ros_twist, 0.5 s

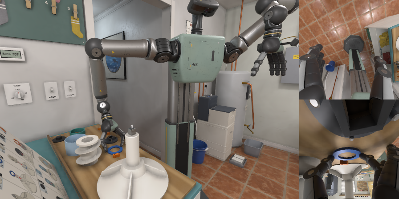R 138 -526 29, 55 20 -81, -32 95 2, 65, tips 0 -48 145, 23 94 136, 0 34 146, -23 90 139. L 382 152 412, 0 0 -100, 0 -100 0, 126, tips 0 76 145, 23 -74 147, 0 -74 147, -23 -74 147. Base. Camera 856 -541 425, -94 28 -20, 28 96 -1

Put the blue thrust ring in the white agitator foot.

right_twist: {linear: {x: 0.000, y: 0.000, z: 0.014}, angular: {x: 0.00, y: 0.00, z: 0.00}}
right_gripper: {position: 0.048}
right_thumb: {thumb_x: 0.000, thumb_y: 0.000, thumb_z: 0.000}
right_index: {index_x: 0.000, index_y: 0.000, index_z: 0.000}
right_middle: {middle_x: 0.000, middle_y: 0.000, middle_z: 0.000}
right_ring: {ring_x: 0.000, ring_y: 0.000, ring_z: 0.000}
left_twist: {linear: {x: 0.000, y: 0.000, z: 0.000}, angular: {x: 0.00, y: 0.00, z: 0.00}}
left_gripper: {position: 0.126}
left_thumb: {thumb_x: 0.000, thumb_y: 0.000, thumb_z: 0.000}
left_index: {index_x: 0.000, index_y: 0.000, index_z: 0.000}
left_middle: {middle_x: 0.000, middle_y: 0.000, middle_z: 0.000}
left_ring: {ring_x: 0.000, ring_y: 0.000, ring_z: 0.000}
cmd_vel: {linear: {x: 0.000, y: 0.000}, angular: {z: 0.000}}
